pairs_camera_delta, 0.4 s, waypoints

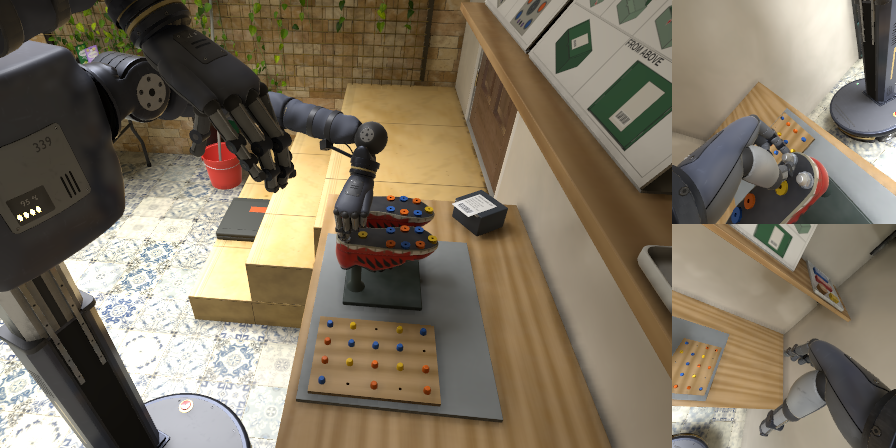R -105 -72 469, 0 79 61, 89 28 -35, 96, tips 15 -12 123, 21 106 124, 4 106 125, -13 107 122, -28 104 102. L 23 20 996, 0 79 61, 38 -56 73, 4, tips 15 -34 124, 16 -60 125, 7 -45 63, -10 -42 56, -22 -42 51. Base. Camera 843, 0 -79 -61

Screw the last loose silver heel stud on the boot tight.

R: position x=+0 y=+0 z=+0 | L: position x=-1 y=+1 z=+0 rotation rx=-0.2 ry=+22.3 rz=+17.2 grip=+2 thumb thumb_x=+0 thumb_y=+2 thumb_z=+0 index index_x=+0 index_y=-2 index_z=+0 middle middle_x=+0 middle_y=+0 middle_z=+0 ring ring_x=+0 ring_y=+1 ring_z=+1 little little_x=+1 little_y=+1 little_z=+1 | base forward=+0 left=+0 turn_left=+0.0
